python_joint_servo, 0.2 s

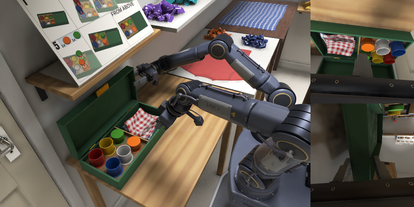R joints -12 58 -21 60 98 72 -121, 694 15 185, 32 95 2, -94 32 -5, 49. L joints -23 -8 -8 116 -36 48 28, 426 226 190, 54 0 -84, 0 100 0, 0. Torso joints 331. Base. Camera 93 744 802, 42 -65 -64, -87 -49 -8
right.servo_j([-0.211, 1.015, -0.364, 1.050, 1.708, 1.258, -2.115])
right.gripper.move(0.049)
left.servo_j([-0.410, -0.141, -0.141, 2.020, -0.627, 0.846, 0.487])
left.gripper.move(0.000)
torso.move(0.331)
base.move(0.000, 0.000, 0.000)

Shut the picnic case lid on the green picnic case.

right.servo_j([-0.207, 1.010, -0.359, 1.055, 1.698, 1.286, -2.156])
right.gripper.move(0.048)
